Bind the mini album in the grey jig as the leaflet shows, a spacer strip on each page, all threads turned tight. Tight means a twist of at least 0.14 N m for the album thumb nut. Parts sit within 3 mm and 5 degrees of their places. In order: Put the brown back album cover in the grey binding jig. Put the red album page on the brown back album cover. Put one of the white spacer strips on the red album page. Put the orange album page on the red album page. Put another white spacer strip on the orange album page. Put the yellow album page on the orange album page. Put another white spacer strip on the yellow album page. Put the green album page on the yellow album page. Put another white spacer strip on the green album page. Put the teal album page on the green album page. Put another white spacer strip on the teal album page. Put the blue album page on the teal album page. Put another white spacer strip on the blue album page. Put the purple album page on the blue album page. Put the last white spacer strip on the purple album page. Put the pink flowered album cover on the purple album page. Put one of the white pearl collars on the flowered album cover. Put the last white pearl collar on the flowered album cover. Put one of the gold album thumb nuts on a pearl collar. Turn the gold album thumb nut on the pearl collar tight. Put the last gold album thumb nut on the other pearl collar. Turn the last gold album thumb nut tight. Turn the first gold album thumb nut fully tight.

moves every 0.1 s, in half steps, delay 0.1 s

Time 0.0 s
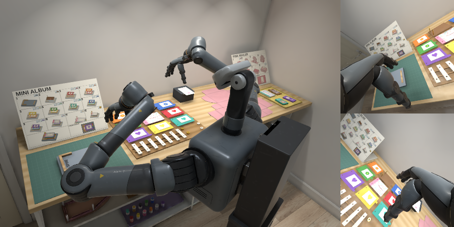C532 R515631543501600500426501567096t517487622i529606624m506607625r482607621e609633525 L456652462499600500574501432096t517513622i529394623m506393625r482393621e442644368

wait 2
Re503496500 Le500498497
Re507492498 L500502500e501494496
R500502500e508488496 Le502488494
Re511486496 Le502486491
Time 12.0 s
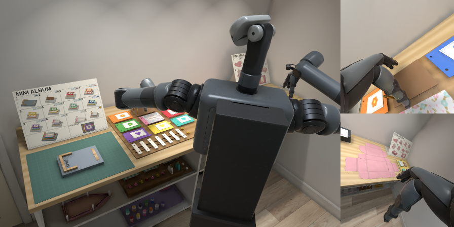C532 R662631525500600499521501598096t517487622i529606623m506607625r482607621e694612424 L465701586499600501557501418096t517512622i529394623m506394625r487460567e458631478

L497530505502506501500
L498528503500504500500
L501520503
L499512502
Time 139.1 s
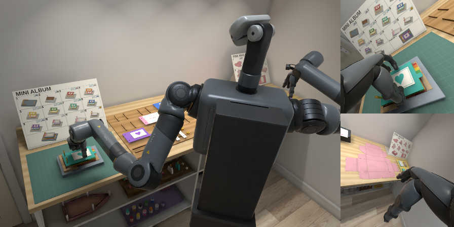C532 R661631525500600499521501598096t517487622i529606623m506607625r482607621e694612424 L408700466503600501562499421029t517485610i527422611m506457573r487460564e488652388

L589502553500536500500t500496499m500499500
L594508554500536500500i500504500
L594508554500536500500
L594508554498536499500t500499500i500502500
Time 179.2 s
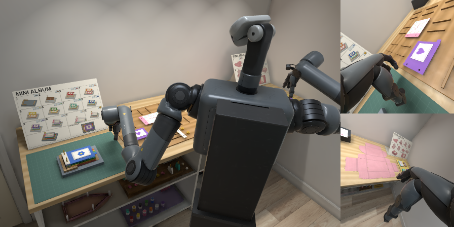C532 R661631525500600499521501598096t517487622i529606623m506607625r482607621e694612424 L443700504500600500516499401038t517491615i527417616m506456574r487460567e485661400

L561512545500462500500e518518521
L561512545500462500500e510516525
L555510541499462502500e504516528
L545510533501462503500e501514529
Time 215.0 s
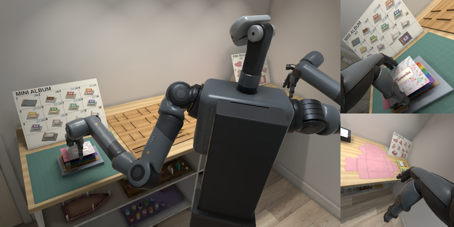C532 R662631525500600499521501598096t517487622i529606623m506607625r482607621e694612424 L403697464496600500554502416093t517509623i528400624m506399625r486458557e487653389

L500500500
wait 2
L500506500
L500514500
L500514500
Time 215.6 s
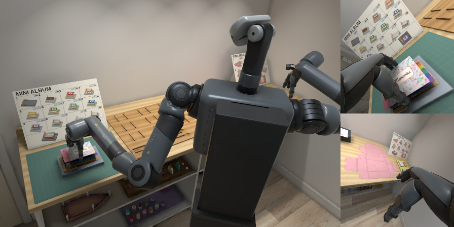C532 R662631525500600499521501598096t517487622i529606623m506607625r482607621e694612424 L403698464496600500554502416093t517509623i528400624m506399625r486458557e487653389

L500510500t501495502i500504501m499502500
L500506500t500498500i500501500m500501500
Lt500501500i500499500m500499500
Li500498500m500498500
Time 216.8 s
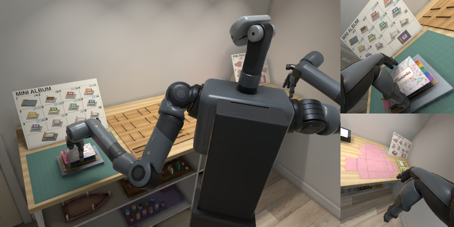C532 R662631525500600499521501598096t517487622i529606623m506607625r482607621e694612424 L403700464495600500554502416096t516513622i529394623m506394625r487460564e488654389

hold
hold
Lr500500501
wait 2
L500492500
L502482501
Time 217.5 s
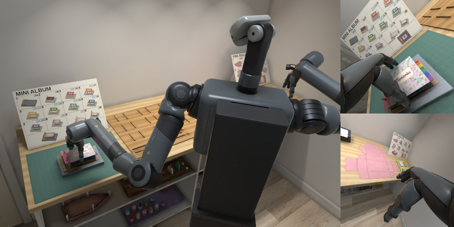C532 R662631525500600499521501598096t517487622i529606623m506607625r482607621e694612424 L403700464496600500554502416096t517513622i529394623m506394625r487460567e488654389

L503470502
L503464502
L503464502
L504472500
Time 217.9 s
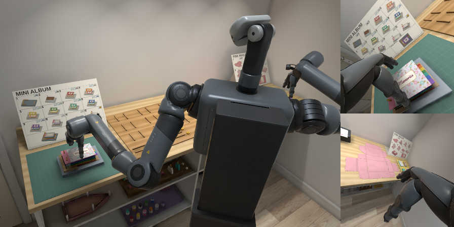C532 R662631525500600499521501598096t517487622i529606623m506607625r482607621e694612424 L404693464495600499554502416096t517513622i529394623m506394625r487460567e487652388

L502486501
L500496500
hold
hold
hold
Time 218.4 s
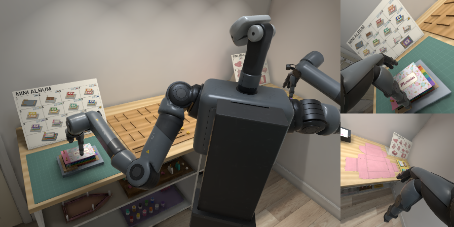C532 R662631525500600499521501598096t517487622i529606623m506607625r482607621e694612424 L404690464496600500554502416096t517513622i529394623m506394625r487460567e486651387

Lm500507500
Lm500530495
Lm500553476
Lm500551460
Lm500530458
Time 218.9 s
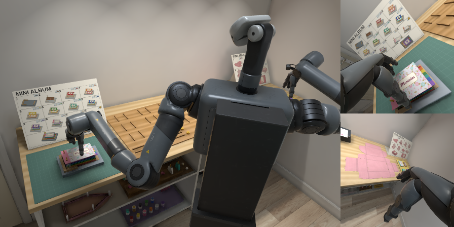C532 R662631525500600499521501598096t517487622i529606623m506607625r482607621e694612424 L404690464496600500554502416080t517512622i529394623m506438611r487460567e486651387

hold
Lt500501500
Lm500501496
L502500501t500498501i499508502m500500498
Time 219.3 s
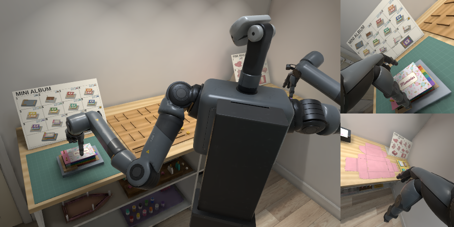C532 R662631525500600499521501598096t517487622i529606623m506607625r482607621e694612424 L404690464496600500554502416071t517513622i529394623m506456576r487460567e486651387

L513502510500502500500t500492502i498514502
L528504522500506500500t500487502i498516499
L546506536500506500500i499511496
L559506546500506500500t500490498i499510489
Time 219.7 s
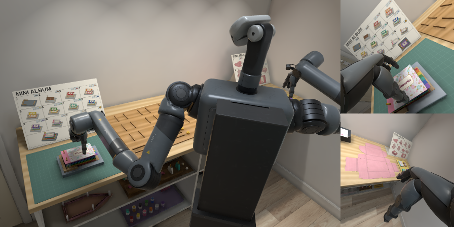C532 R661631525500600499521501598096t517487622i529606623m506607625r482607621e694612424 L408691468496600500552502414053t517503624i527411624m506456575r487460567e487652387

L570508558498506499500t500491492i499511486
L580512564499506497500t500489487i499510489
L585512567501506498500t500489486i499510494
L584510569500506500500t501489490i500503498e510514514
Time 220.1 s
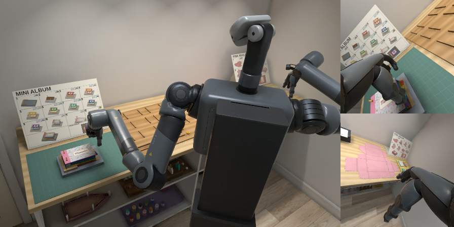C532 R662631525500600499521501598096t517487622i529606623m506607625r482607621e694612424 L424692481496600500548502412033t517489614i527424610m506456575r487460567e491656390

L584510569500506500500t500490496i499504500e483492501
L587510568499506497500t500501501i500502500r500500499e467484496
L587512564499506497500t500499500i499506499m500500498r500500498e470494507
L588512562501508498500t500497499i500502500m500500501r500499500e488512523
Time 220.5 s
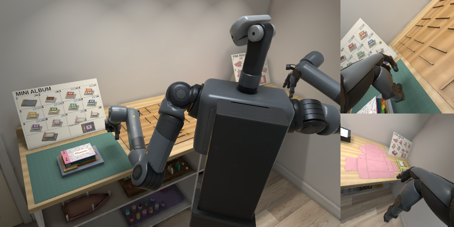C532 R662631525500600499521501598096t517487622i529606623m506607625r482607621e694612424 L443694496496600500544501410023t517482609i526429609m506456575r487460566e490656391

L590512561501508498500t500499498m500500501r500500501
L591510559501506498500t500497499i500502500m500501500r500499500
L592510557501506498500t500501500i500499500m500501500r500500501
L593510555498506499500t500498500i500502499m500500499r500500499
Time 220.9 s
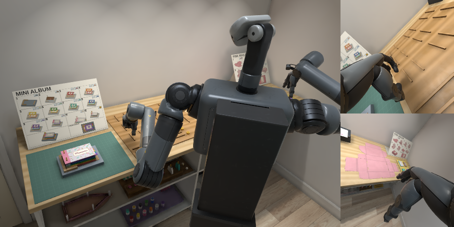C532 R662631526500600499521501598096t517487622i529606623m506607625r482607621e694612424 L463696510497600500539502408018t517479607i526432609m506456575r487459566e489661398

L593512555498506499500i500498500m500499500r500501501
L592512557501506498500e503524552
L593512555501506498500m500500501e502522553
L595510552499506497500e503520556
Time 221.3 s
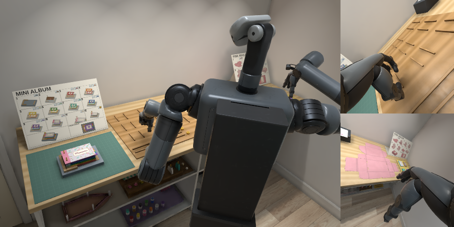C532 R662631525500600499521501598096t517487622i529606623m506607625r482607621e694612424 L484698522497600500535501406018t517477607i526431609m506456574r487460567e492668409

L596510550499506497500e508520559
L594510549501506498500
L596510550501506498500
L599510550499506497500e521516568
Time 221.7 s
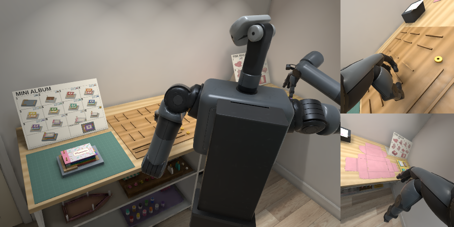C532 R661631525500600499521501598096t517487622i529606623m506607625r482607621e694612424 L508700535498600501530501405018t517477607i526430609m506456575r487460567e496674426

L599510550498506499500e507510572
L596510550500506500500e514508572
L596510550501506498500e528506569
L599510550499508497500e519498575
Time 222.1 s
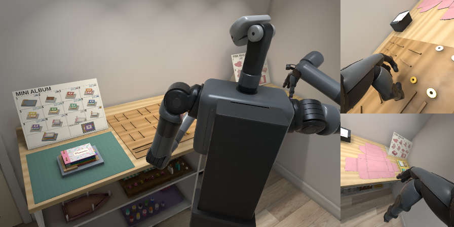C532 R661631526500600499521501598096t517487622i529606623m506607625r482607621e694612424 L526702545498600500526501404018t517477607i526430609m506456575r487460567e498676438

L600510551499508497500e525494577
L596510550501506498500e526492575
L586508544501506498500e520488569
L568506535499506497500e520488555
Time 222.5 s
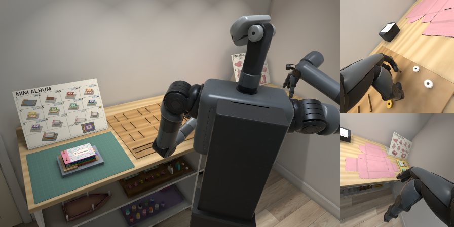C532 R662631525500600499521501598096t517487622i529606623m506607625r482607621e694612424 L548704556499600500521500402018t517477607i526430609m506456575r487460567e504675455

L551504525499506497500
L536502518501506498500
L518502509501504498500
hold
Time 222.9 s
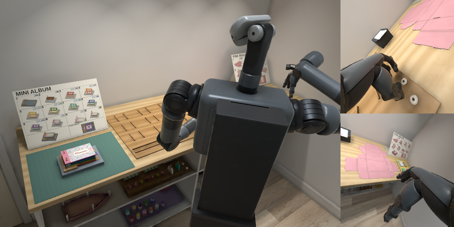C532 R662631525500600499521501598096t517487622i529606623m506607625r482607621e694612424 L558705561499600500517500401018t517477607i526430609m506456575r487460567e508673464

L500500500
hold
hold
L500506496
L500512493
